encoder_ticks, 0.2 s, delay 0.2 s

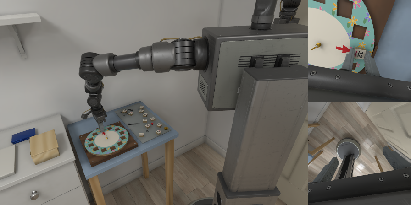R joints -31 139 43 113 -72 37 150, 454 -358 487, 0 0 -100, 0 -100 0, 110. L joints 62 79 -109 71 -43 8 27, 315 702 45, 1 0 -100, 86 51 1, 25. Torso joints 912. Camera -621 376 755, 86 -1 -50, -3 -100 -4
1701,3634,2533,3331,1230,2472,3752,110,2754,2945,807,2859,1555,2141,2360,25,912

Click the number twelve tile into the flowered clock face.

1700,3635,2534,3330,1230,2472,3753,110,2752,2940,807,2851,1554,2149,2359,36,913
